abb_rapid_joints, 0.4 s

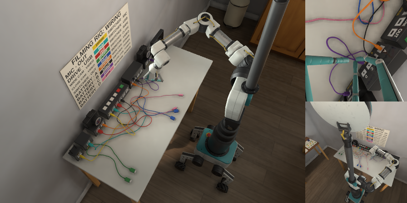R joints 111 26 -107 93 -100 70 -110, 650 -22 54, 38 0 -92, 92 0 38, 15, tips 0 -29 167, 6 1 199, -6 1 199. Torso joints 247. Base. Camera 146 858 1367, 25 -47 -85, -88 -47 0
MoveAbsJ [111.4,26.2,-106.7,93.2,-99.7,70.0,-110.0], vmax, fine, tool0;
g_MoveTo 14.9;
Set_thumb [0.0,-28.7,167.3];
Set_index [6.4,1.4,198.6];
Set_middle [-6.2,0.7,198.8];
Set_torso [247.1];
Set_base [0.0,0.0,0.0];

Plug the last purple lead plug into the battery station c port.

MoveAbsJ [111.2,26.5,-108.0,94.5,-106.1,67.2,-107.9], vmax, fine, tool0;
g_MoveTo 28.8;
Set_thumb [0.0,-28.7,167.2];
Set_index [-16.3,-2.3,189.5];
Set_middle [17.3,-2.1,189.7];
Set_base [0.0,-0.1,0.0];
